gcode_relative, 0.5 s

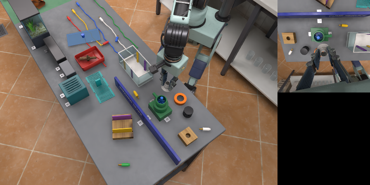R 549 128 175, -2 0 -100, -13 -99 1, 26. Base. Camera 1028 313 963, -41 -29 -86, -56 83 -1

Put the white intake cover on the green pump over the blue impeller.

G91 G1 X7.2 Y6.0 Z-8.9 A0.0 B0.0 C0.0 S14.2
